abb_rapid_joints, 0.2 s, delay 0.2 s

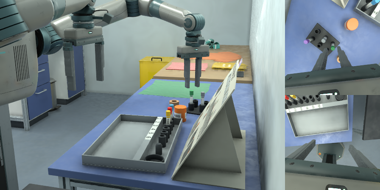R joints 104 13 -79 114 -72 98 -77, 441 25 230, 0 0 -100, 0 -100 0, 128. L joints -50 120 38 88 110 -75 -23, 593 536 123, 0 0 -100, -63 -77 0, 36. Torso joints 612. Base. Camera 1104 -783 472, -48 84 -27, 87 49 -1
T_ROB_R: MoveAbsJ [103.9,13.4,-78.5,113.6,-71.7,97.7,-77.2], vmax, fine, tool0;
T_ROB_R: g_MoveTo 128.0;
T_ROB_L: MoveAbsJ [-49.6,120.1,37.8,88.1,110.1,-75.2,-22.5], vmax, fine, tool0;
T_ROB_L: g_MoveTo 36.4;
Set_torso [611.6];
Set_base [0.0,0.0,0.0];

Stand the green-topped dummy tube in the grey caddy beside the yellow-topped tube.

T_ROB_L: MoveAbsJ [-51.7,120.3,36.9,88.9,108.8,-72.6,-21.5], vmax, fine, tool0;
